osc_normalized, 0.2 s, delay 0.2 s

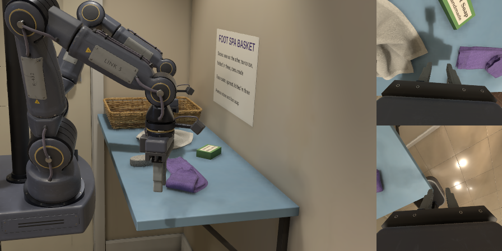R 296 -382 120, 1 1 -100, -40 -92 -1, 31. L 453 168 81, 1 -16 -99, 5 -99 16, 37. Base. Camera 58 -1382 538, 28 92 -26, 96 -28 4

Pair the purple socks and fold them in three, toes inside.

[-0.167, -0.337, 0.045, 0.000, 0.001, 0.223, 0.43, 0.002, -0.196, -0.067, 0.000, 0.000, 0.000, 0.32, 0.000, 0.000, 0.000]
